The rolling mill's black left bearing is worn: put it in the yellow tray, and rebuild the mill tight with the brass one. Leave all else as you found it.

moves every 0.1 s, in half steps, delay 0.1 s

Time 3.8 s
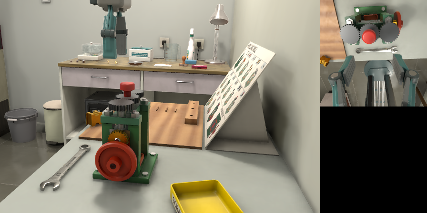C516 R471515406500600500485500401065e447464408

R528546509
R532556510500500500481
R528560507
R517558505
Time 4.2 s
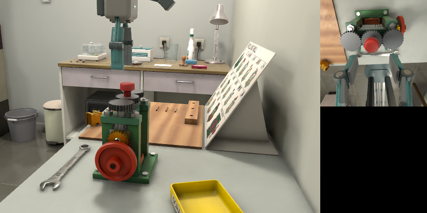C516 R475522407500600500485500401048e451469409

R506550501
R502540500
R500526500
hold
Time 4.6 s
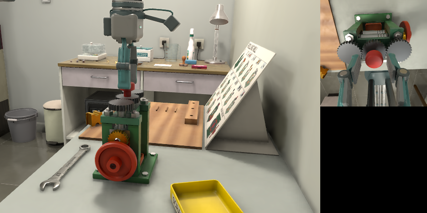C516 R477531408500600500485500401046e453477410

hold
hold
R500500500500500500460
R500500500500500500460
R500500500500500500460
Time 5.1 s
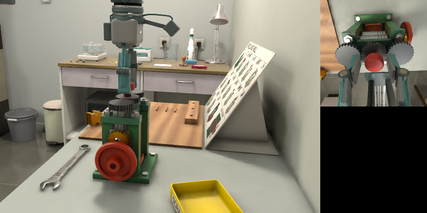C516 R477533408500600500485500401046e453479410

hold
R500500500500500500461
hold
hold
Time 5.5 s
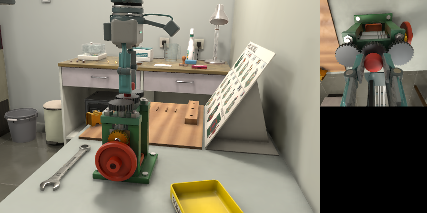C516 R477533408500600500485500401031e453479410

hold
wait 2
R500484500
R500466500
R500444500
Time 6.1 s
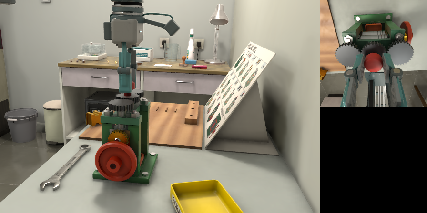C516 R477532408500600500485500401030e453479410

R500430500
R503422506
R508424519
R520446551
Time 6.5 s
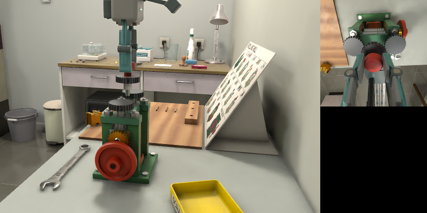C516 R478520408500600500485500401030e453469410

R535472585
R546496609
R550510621
R548518623
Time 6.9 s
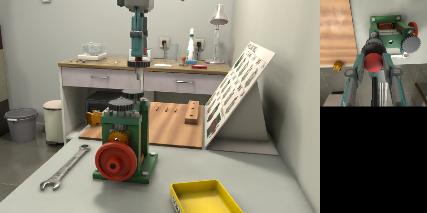C516 R484516423500600500485500401030e458463420

R548524623
R550530621
R549536619
R549538619
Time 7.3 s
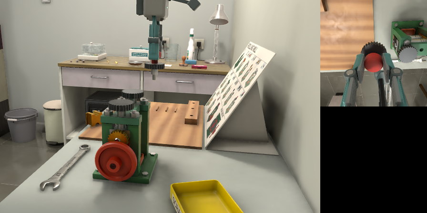C516 R492520444500600500485499401030e467467439

R548538619
R548538619
R548538619
R549538617
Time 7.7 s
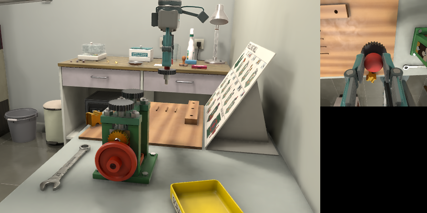C516 R501527464500600500485499401030e476473457

R549538619
R548538619
R548536619
R547538617
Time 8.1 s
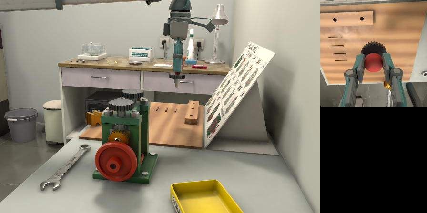C516 R510534485500600500485500401030e485479476

R549538617
R549538617
R549538619
R548538619
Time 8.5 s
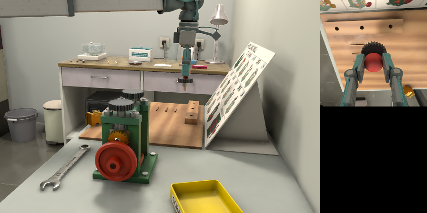C516 R518541506500600500485500401030e494485495

R547538615
R540546600
R532554579
R520554549
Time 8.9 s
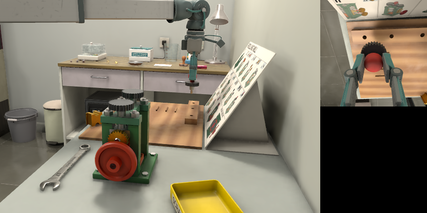C516 R526549525500600500485500401030e503491513

R508544523
R503526506
R500512500
hold
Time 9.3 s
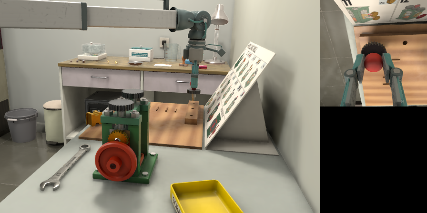C516 R528556529500600500485500401030e505499519

R500498498500498500500
hold
hold
R500498500
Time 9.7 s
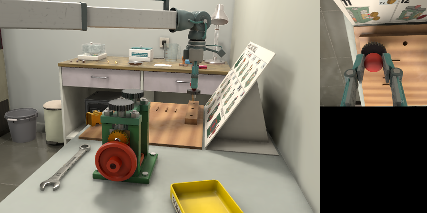C516 R528557529500600500486500401030e505499519

R502500498
R504504497
R504508497
R502510498
R500510500
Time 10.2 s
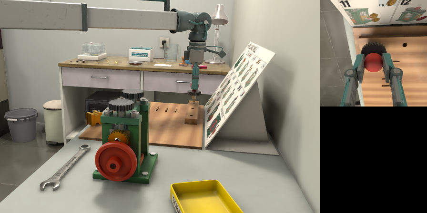C516 R528558529500600500486500401030e506500518

R500508500
R500508500
R500510500
R500510500
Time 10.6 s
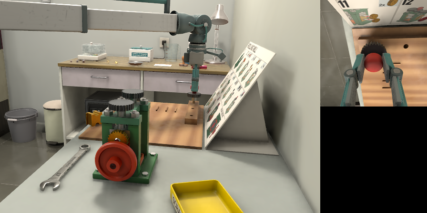C516 R528560529500600500486500401030e506502518

R500510500
R500510500
R500510500
hold
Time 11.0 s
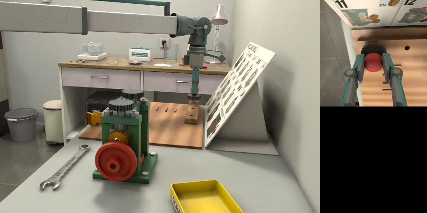C516 R529562529500600500486500401030e506504518

hold
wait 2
R500502498500500500515
hold
hold
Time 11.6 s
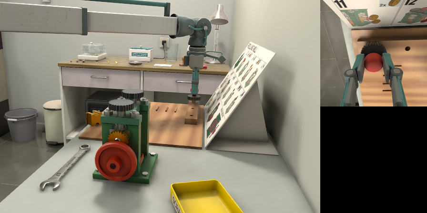C516 R529562529500600500486500401031e506504518

hold
hold
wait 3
R498484502
R498466498500502500500
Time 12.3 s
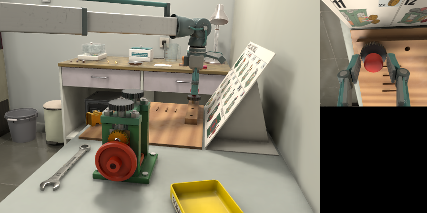C516 R528562529500600500486500401046e506505518

R493440487500512500500
R485428466500524500503
R471434434500548500503
R457454406500568500500
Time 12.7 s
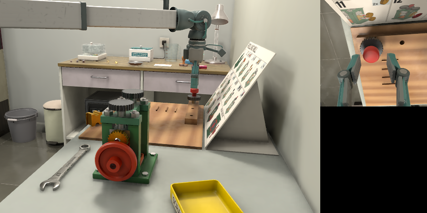C516 R528554527500600500480500402046e505497516

R450470389500582500500
R447476382500586500500
R447478382500586500500
R447478382500586500503
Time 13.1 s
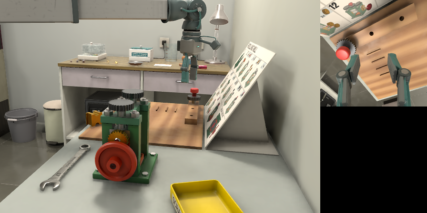C516 R520547509500600500440500420049e496491500

R447478382500588500500
R446478380500588500503
R447478382500588500500
R446478380498588500500
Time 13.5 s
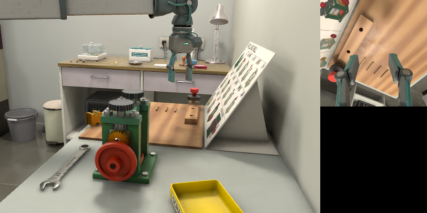C516 R510543489500600500408500461052e486488481

R447478382498588500500
R447478382500588500503
R447478382500586500500
R447478382500586500500
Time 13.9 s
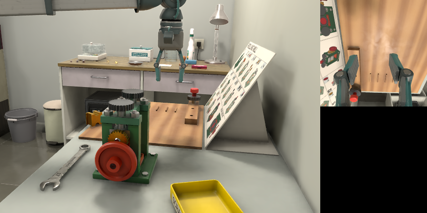C516 R501539468500600500401500513055e476484462

R447478382500586500500
R446478380500588500500
R447478382500588502500
R447478382500588502503
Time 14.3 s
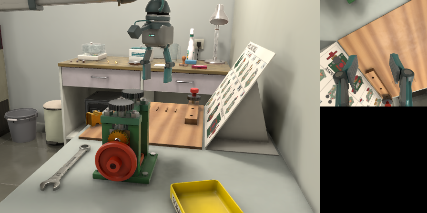C516 R491536447501600500421500561055e466481444

R450482388498582500500
R454484397498576500500
R464490419498560500500
R475494444500542500500
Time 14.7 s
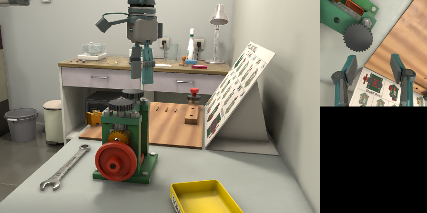C516 R482532427500600500460500592058e457478426

R486500470500522500500
hold
hold
R500500500
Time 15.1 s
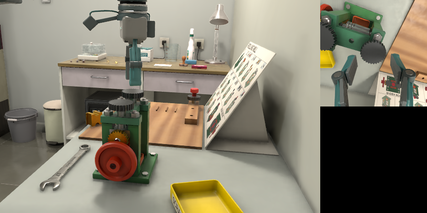C516 R479532420501600500478500598058e454478420

hold
R500500500
R500510500
R500520500
R500530500
R500532500
